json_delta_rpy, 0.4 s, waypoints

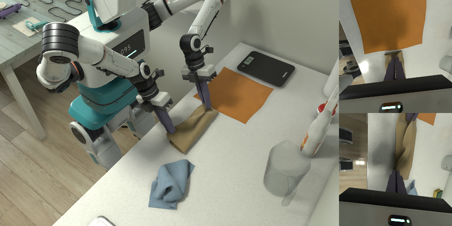R 387 -46 955, 42 9 -90, 91 0 42, 2. L 416 146 951, 38 -5 -92, 92 6 38, 4. Base. Camera 864 -595 1837, -44 51 -74, 77 64 -3

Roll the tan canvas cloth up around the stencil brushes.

{"right": {"position": {"x": -0.6, "y": -0.6, "z": -1.5}, "rotation": {"roll": -0.1, "pitch": -0.4, "yaw": 0.0}, "grip": 0.00}, "left": {"position": {"x": -1.5, "y": 1.2, "z": -0.8}, "rotation": {"roll": 0.4, "pitch": -0.8, "yaw": 0.0}, "grip": 0.02}, "base": {"forward": -0.1, "left": 0.0, "turn_left": 0.0}}
